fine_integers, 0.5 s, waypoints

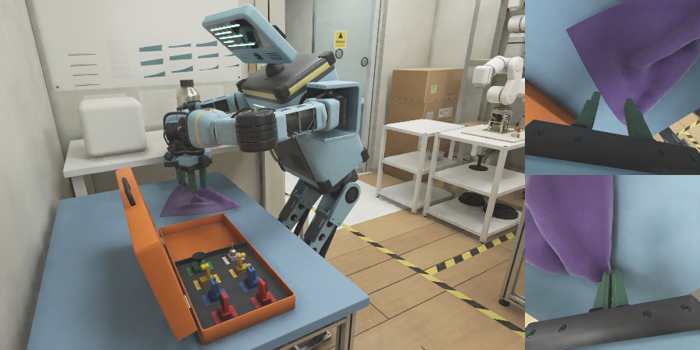R 467 -156 830, 1 0 -100, 91 -42 1, 2. L 461 68 884, 0 1 -100, -84 -54 0, 40. Base. Camera 731 1076 1293, -43 -84 -34, -89 46 -3
46702,-15564,82963,26456,16810,69,209,46109,6842,88416,-27495,15108,70,3972,0,0,0

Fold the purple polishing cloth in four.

46691,-15564,82921,26456,16820,64,529,50990,6061,87897,-24143,20074,-54,4272,-1,-8,0
